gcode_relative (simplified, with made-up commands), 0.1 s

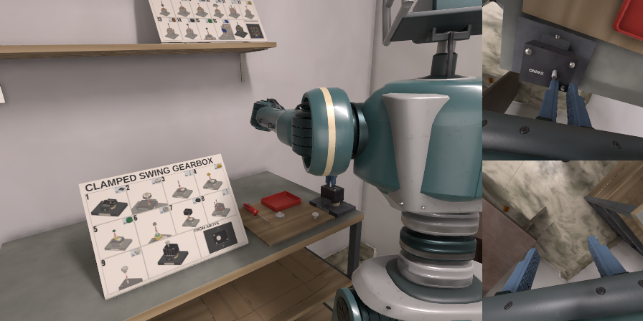R 391 -230 178, -1 0 -100, -2 100 0, 70. L 504 75 97, 1 -1 -100, 79 62 1, 13. Base. Camera -549 346 530, 95 6 -30, 5 -100 -6

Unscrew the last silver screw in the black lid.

T2 G91 G1 X0.0 Y0.0 Z0.0 A-0.2 B0.0 C11.6 S7.4
